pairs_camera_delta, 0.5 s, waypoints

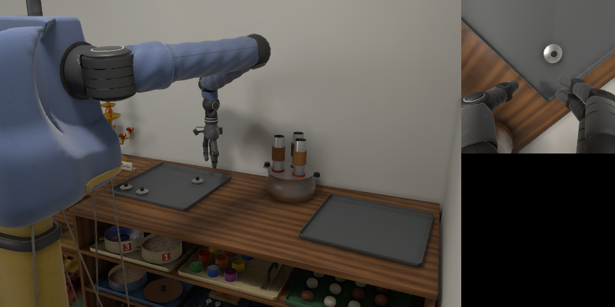R -87 30 2064, 0 95 32, -26 -31 91, 74, tips 0 -49 177, 15 47 178, -15 48 178. Base. Camera 823, -1 -95 -32

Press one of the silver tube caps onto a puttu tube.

position x=-70 y=+65 z=+49 rotation rx=+0.4 ry=+0.1 rz=-0.2 grip=-1 thumb thumb_x=+0 thumb_y=+0 thumb_z=+1 index index_x=+0 index_y=+0 index_z=+0 middle middle_x=+0 middle_y=+0 middle_z=+0 | base forward=+0 left=+0 turn_left=+0.0
